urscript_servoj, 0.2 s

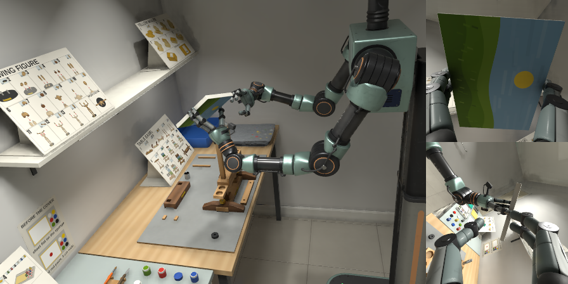R joints 23 8 86 98 -81 -49, 570 -59 488, 15 99 6, 37 -11 92, 44, tips 0 -31 146, 12 30 147, -12 30 147. L joints 21 -4 69 149 -59 -67, 650 106 540, 50 -41 76, -36 -90 -24, 126, tips 0 83 141, 12 -81 142, -12 -81 142. Torso joints 931. Base. Camera 187 1285 992, 33 -84 -42, -94 -29 -15
servoj([0.4092, 0.1380, 1.4928, 1.7172, -1.4205, -0.8562]) # right
rq_move(166) # right
set_thumb([0.000, -0.031, 0.146]) # right
set_index([0.012, 0.030, 0.147]) # right
set_middle([-0.012, 0.030, 0.147]) # right
servoj([0.3688, -0.0783, 1.2003, 2.5959, -1.0328, -1.1699]) # left
rq_move(0) # left
set_thumb([0.000, 0.083, 0.141]) # left
set_index([0.012, -0.081, 0.142]) # left
set_middle([-0.012, -0.081, 0.142]) # left
set_torso([0.931])
set_base([0.000, 0.000, 0.0000])

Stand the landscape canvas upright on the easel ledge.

servoj([0.4215, 0.0640, 1.4171, 1.7135, -1.3038, -0.8287]) # right
rq_move(165) # right
set_thumb([0.000, 0.060, 0.149]) # left
set_index([0.012, -0.061, 0.150]) # left
set_middle([-0.012, -0.064, 0.148]) # left
set_base([0.000, 0.000, 0.0001])
